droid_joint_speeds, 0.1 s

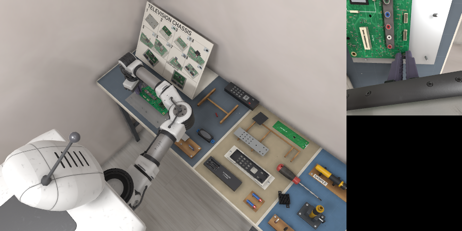R joints -3 93 -92 86 -87 89 164, 638 414 30, 0 0 -100, -97 -25 0, 8. Torso joints 543. Base. Camera 245 -395 1282, 28 41 -87, 70 -71 -10

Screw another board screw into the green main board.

[0.00, 0.00, 0.00, 0.01, 0.00, 0.00, -0.01, 0.79, 0.000, 0.000, 0.000, 0.00]
